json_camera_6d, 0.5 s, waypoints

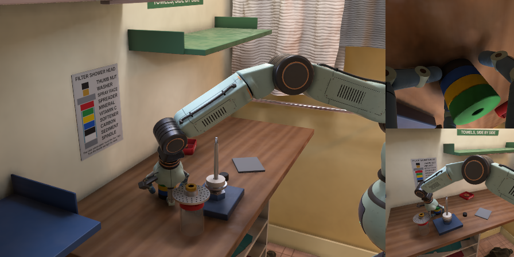R -75 202 1181, -6 73 68, -18 -68 71, 64, tips 0 -20 134, 44 25 147, -44 25 147. Base. Camera 599, -1 -94 -34
{"arm": {"position": [-0.075, 0.202, 1.181], "rotation": [-0.982, 0.079, -0.174, -0.180, -0.682, 0.709], "gripper": 0.064, "thumb": [0.000, -0.020, 0.134], "index": [0.044, 0.025, 0.147], "middle": [-0.044, 0.025, 0.147]}, "base": [0.000, 0.000, 0.000]}

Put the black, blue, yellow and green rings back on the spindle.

{"arm": {"position": [-0.075, 0.203, 1.183], "rotation": [-0.982, 0.079, -0.174, -0.181, -0.682, 0.709], "gripper": 0.053, "thumb": [0.000, -0.020, 0.135], "index": [0.034, 0.019, 0.147], "middle": [-0.034, 0.020, 0.147]}, "base": [0.000, 0.000, 0.000]}
